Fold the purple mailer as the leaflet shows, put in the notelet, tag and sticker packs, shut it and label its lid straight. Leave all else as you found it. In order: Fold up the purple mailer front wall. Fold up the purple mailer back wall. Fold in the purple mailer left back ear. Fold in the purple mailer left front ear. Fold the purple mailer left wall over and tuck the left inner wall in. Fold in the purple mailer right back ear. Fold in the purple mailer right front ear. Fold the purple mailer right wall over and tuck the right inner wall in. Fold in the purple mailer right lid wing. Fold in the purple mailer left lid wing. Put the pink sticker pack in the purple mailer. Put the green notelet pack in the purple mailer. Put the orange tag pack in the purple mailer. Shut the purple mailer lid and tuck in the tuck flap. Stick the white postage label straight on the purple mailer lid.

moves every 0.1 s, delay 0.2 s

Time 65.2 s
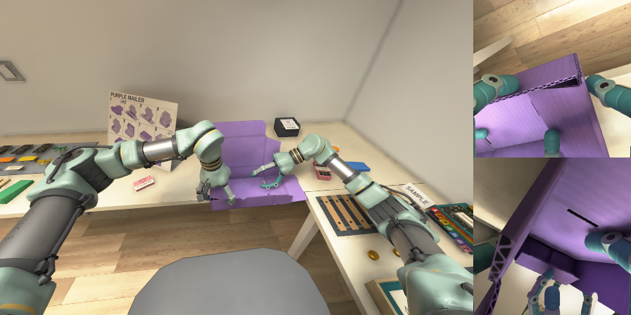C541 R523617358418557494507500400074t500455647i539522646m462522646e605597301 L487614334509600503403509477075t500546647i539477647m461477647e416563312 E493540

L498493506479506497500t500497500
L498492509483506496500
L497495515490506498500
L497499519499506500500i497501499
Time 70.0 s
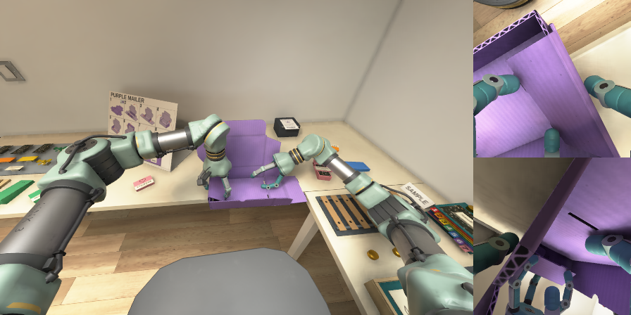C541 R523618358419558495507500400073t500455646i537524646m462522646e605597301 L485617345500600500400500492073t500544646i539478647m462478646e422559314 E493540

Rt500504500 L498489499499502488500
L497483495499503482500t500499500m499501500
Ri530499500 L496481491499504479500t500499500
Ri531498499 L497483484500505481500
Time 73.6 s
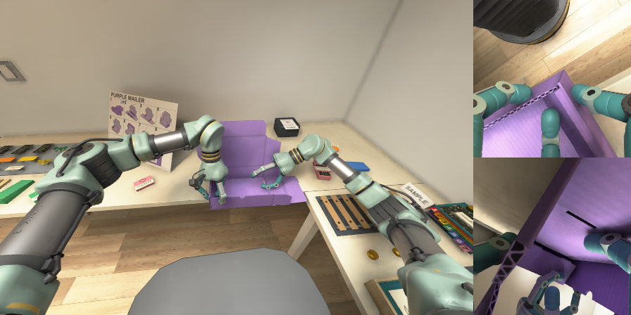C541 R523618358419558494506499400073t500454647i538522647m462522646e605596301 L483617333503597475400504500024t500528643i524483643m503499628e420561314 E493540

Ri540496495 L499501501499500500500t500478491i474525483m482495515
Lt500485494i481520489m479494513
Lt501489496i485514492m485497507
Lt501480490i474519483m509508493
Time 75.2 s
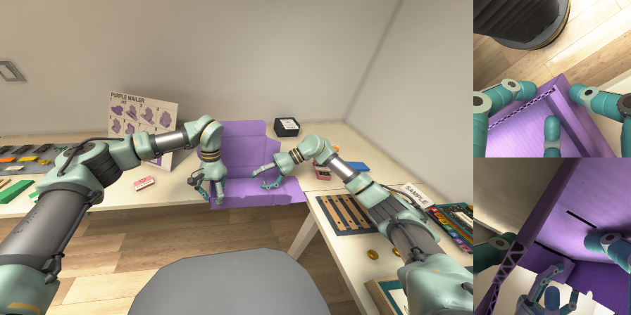C541 R523618358419558494506499400073t500455647i538522646m462522646e605596301 L482617333503596473400503502034t500527645i524489645m481489645e420561314 E493540

Rt500507499 L496498496514510500500m519513485
L497499498512509499500t500469483i466522474m505507499
L498502500509508499500t500470483i469524474m496504506
L498505500505506499500i470525474
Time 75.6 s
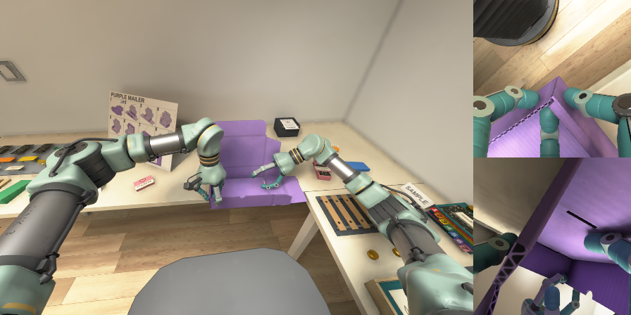C541 R523618358419558494506499400073t500455646i538522646m462522646e605596301 L481617332501599485401503513014t500521643i516487642m503499632e416560313 E493540

L499507502503504499500t501475485i475526478m497504503
Rt500507500 L500509502t501480488i481524484m493502503
Ri541497494 L500511503501501500500t501486493i488521490m487498506
L501513503t501492496i494515495m483495507
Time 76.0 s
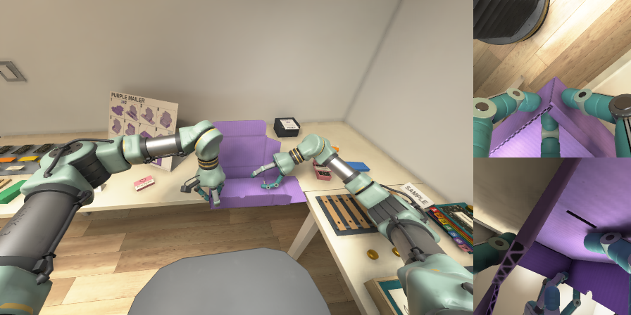C541 R523618358419558494506499400073t500454646i538522646m462522646e605597302 L480618332501599489402503519010t500519643i514489642m500498638e415560313 E493540

L501513502t500499500i496501499m495498501
Rt500508499 L502512502t500499501i494499500m502501498
Lt500494499i489498498m510505493
Lt500488495i484503493m512508492
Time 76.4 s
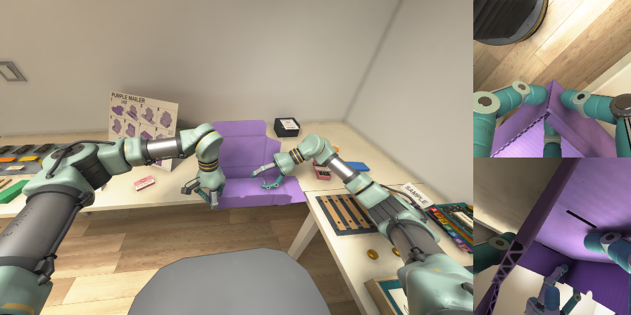C541 R523618358419558494506499400073t500455647i538522646m462522646e605597302 L480620332500599489402502519017t500519643i518495642m490494642e415561312 E493540

Lt500489495i484504493m508506495
Lt500489496m503504499
Lt500491497i487504495m498501502
Lt500490496
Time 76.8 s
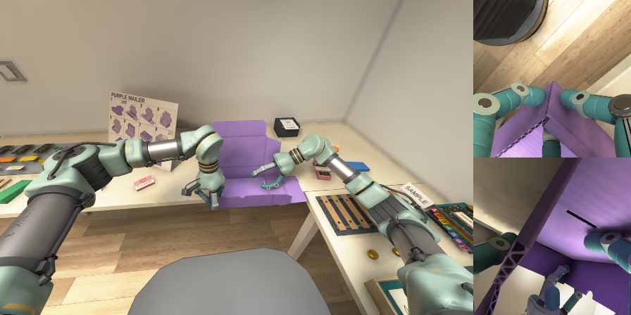C541 R523618358419558494506499400073t500455647i539522646m462522646e605597302 L480621332500599489402502519011t500518643i517494642m496497639e415562312 E493540

L502503502t500481490i476511486m510508493
L502504502t500472482i467517474m520513482
L502505502m519513483
L502506503m516513486
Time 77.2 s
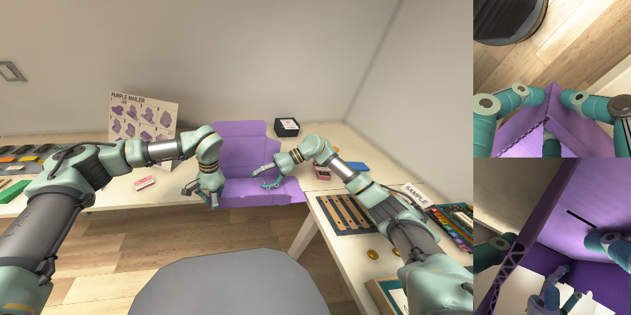C541 R523618358419558494506499400073t500455647i539522646m462522646e605597302 L480621331500599489402502519009t500517643i516494642m498497639e415562312 E493540

Lt500473484i469516476m512513489
Ri541497495 Lt500474484m511513489
Lt500476486i469514478m516513483
Li470514479m516513484
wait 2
L503502504t500485493i481509489m509508491
L505499505t500497499i496502499m502501499
L506497506t500501500i501500500m499499500
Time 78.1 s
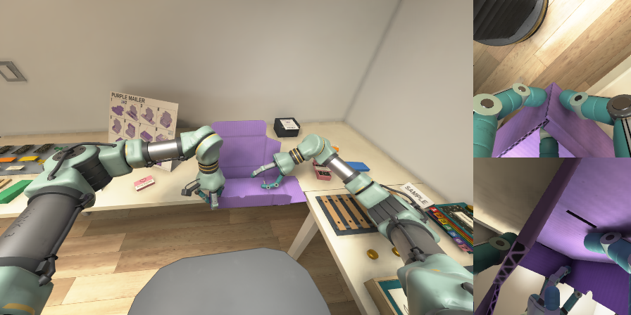C541 R523618358419558494506499400073t500455647i539522646m462522646e605597302 L480621332500599489402502519009t500517643i515494642m501496638e415562313 E493540

L507496507t500502500i501499500m497498501
L506495507t500501499i501497499m496499500
L505495507t500504499i503494500m489496502
Lt500506500i506492502m478491506
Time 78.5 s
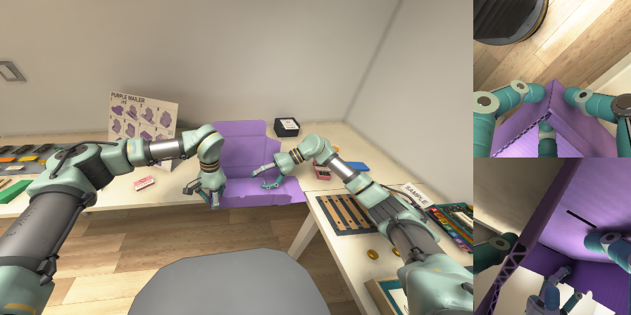C541 R523618358419558494506499400073t500455647i538522646m462522646e605597302 L481620332500599489402502519019t500524645i521494643m499493639e416561313 E493540

Lt500507501i506491503m473490507
Lt500506502i505491503m474491506
Li501495501m489498503
Lt500493499i490505497m511508498
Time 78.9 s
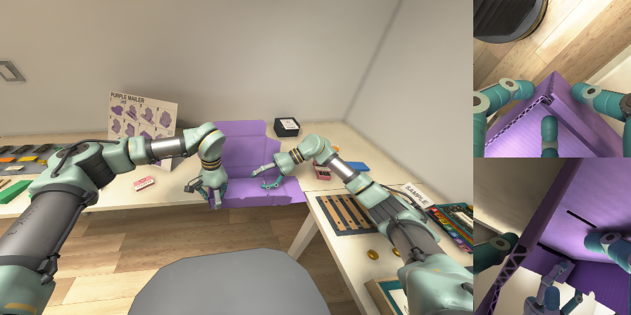C541 R523618358419558494506499400073t500455647i538522647m462522646e605597301 L482620333500599489402502519047t500532646i528485646m474484646e417561313 E493540

Lt500494498i492505497m514508497
Lt500494498i491506497m514508496
Lt500493498i491506497m506504499
L499499501t500492498i491507497m502502500
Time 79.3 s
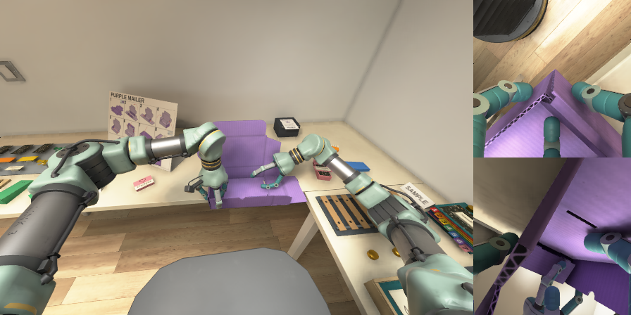C541 R523618358419558494506499400073t500455647i538522647m462522646e605597301 L482620333500599490402502519038t500531646i525484646m481489644e417561313 E493540

L498499501t500492498i491508497m501502500
Lt500491497i491509496m504504498
L498499501t500493498i493508497m501503499
Rt500507499 Lt500496499i496507498m498501501
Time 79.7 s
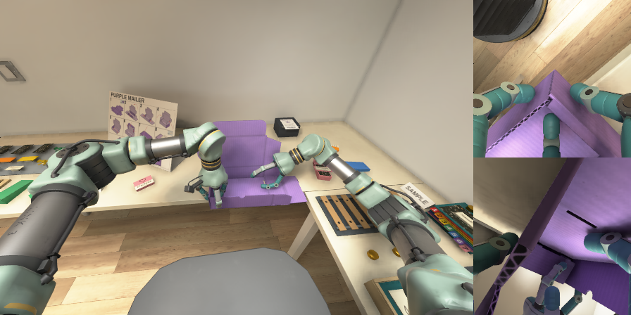C541 R523618358419558494506499400073t500455647i538522647m462522646e605597301 L482620333501599490402502519034t500528646i523485646m483490645e417561313 E493540

Lt500498500i498506499m496499502
Lt500499500i499504500
Lt500499500i499502500m497499501
Lt500499500i498500500
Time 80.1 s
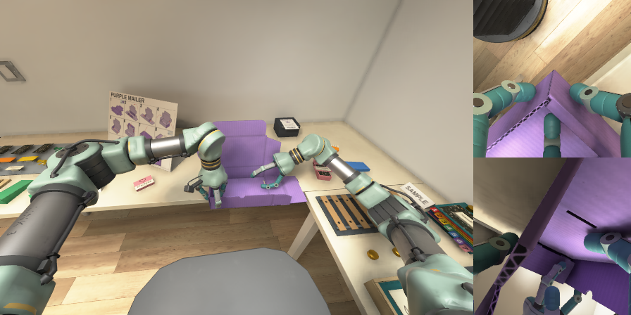C541 R523618358419558494506499400073t500455647i538522647m462522646e605597301 L482620334501599490402503519036t500529646i525487646m482489646e417561313 E493540

hold
Lt500500499i499500500
L498500500500500499500t500494498i492504497m502503499
L496500498501501497500t500483493i479512489m516511491
L494500495502503496500t500480492i476514487m520513489
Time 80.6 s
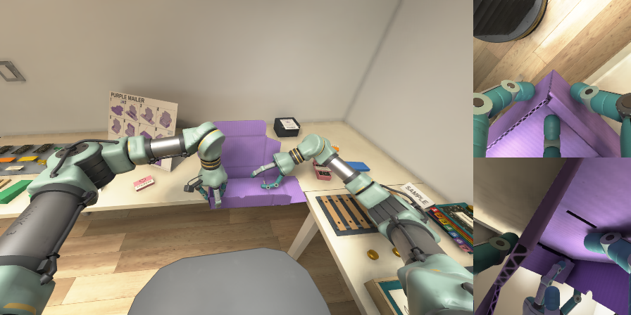C541 R523618358419558494506499400073t500455647i538522647m462522646e605597301 L482619334501599490402502519038t500530646i525486647m480488646e417561313 E493540

L493500495503503494500t500481492i476515486m518511490
Ri541498494 L493500495504503494500t500482492i476518485m507505497
L493500495504503493500t501482492i477522484m502502500
L493500495504503494500t501482492i478523484m502502501
